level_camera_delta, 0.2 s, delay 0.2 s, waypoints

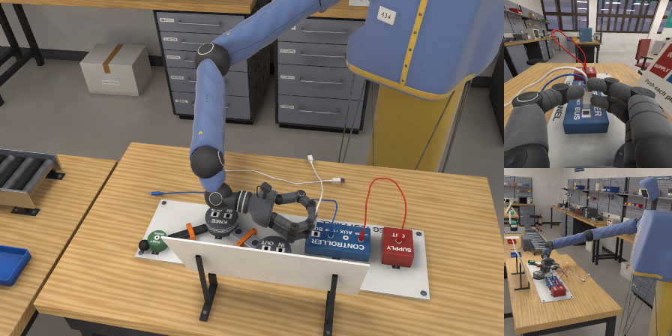R 123 921 784, 96 13 -24, -24 4 -97, 6, tips 0 -17 159, 15 7 160, -15 15 161. Base. Camera 1028, -3 68 73, 100 5 0

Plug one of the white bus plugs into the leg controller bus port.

R501500498500500500494t500514492i500489494m500488494 B501500500
